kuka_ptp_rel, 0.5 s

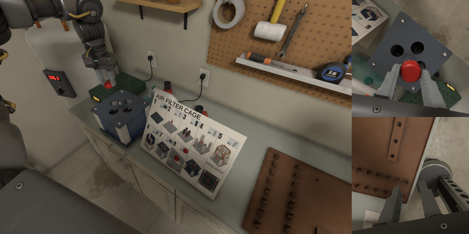R joints 138 64 -124 141 -81 20 53, 341 -391 1198, 0 0 -100, -94 -33 0, 30. L joints 125 52 -131 81 -82 22 126, 526 524 1205, 0 0 -100, -24 97 0, 35. Torso joints 891. Base. Head 25 46. Camera 123 33 1588, 63 29 -72, 42 -91 0

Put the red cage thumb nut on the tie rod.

R: PTP_REL {A1 0.03, A2 0.01, A3 0.01, A4 0.06, A5 0.00, A6 0.02, A7 0.05}
L: PTP_REL {A1 -11.12, A2 -3.06, A3 0.24, A4 -9.59, A5 7.88, A6 -0.52, A7 -4.03}
L: GRIP(22.6)
SET_base({forward 0.0, left 0.0, turn_left -0.05})
